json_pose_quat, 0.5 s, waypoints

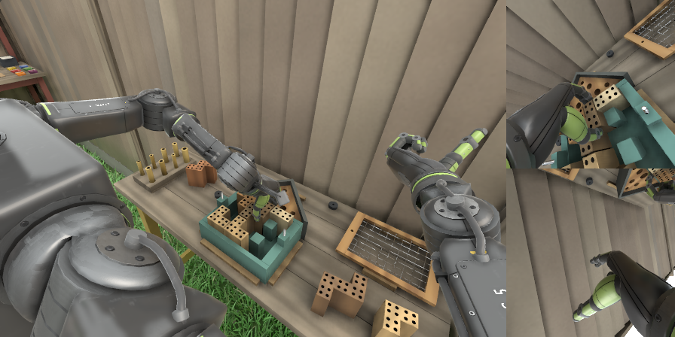R 531 -405 373, 93 -10 37, 32 74 -60, 96, tips 15 -12 123, 23 106 124, 6 106 125, -10 40 66, -21 39 60. L 435 -116 88, 0 5 -100, -100 -1 0, 53, tips 14 -13 124, 24 -80 125, 7 -81 125, -10 -43 56, -22 -42 50. Base. Camera 35 -378 593, 63 48 -60, 61 -79 1
{"right": {"position": [0.531, -0.405, 0.373], "rotation": [0.760, -0.162, 0.540, -0.324], "gripper": 0.096, "thumb": [0.015, -0.012, 0.123], "index": [0.023, 0.106, 0.124], "middle": [0.006, 0.106, 0.125], "ring": [-0.010, 0.040, 0.066], "little": [-0.021, 0.039, 0.060]}, "left": {"position": [0.435, -0.116, 0.088], "rotation": [0.016, -0.711, 0.703, 0.018], "gripper": 0.053, "thumb": [0.014, -0.013, 0.124], "index": [0.024, -0.080, 0.125], "middle": [0.007, -0.081, 0.125], "ring": [-0.010, -0.043, 0.056], "little": [-0.022, -0.042, 0.050]}, "base": [0.000, 0.000, 0.000]}

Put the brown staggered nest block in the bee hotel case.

{"right": {"position": [0.514, -0.415, 0.359], "rotation": [0.548, 0.165, 0.774, -0.269]}, "left": {"position": [0.434, -0.116, 0.089], "rotation": [0.014, -0.710, 0.704, 0.015], "gripper": 0.038, "thumb": [0.018, -0.049, 0.115], "index": [0.021, -0.062, 0.122], "middle": [0.006, -0.062, 0.120], "ring": [-0.010, -0.044, 0.056]}}
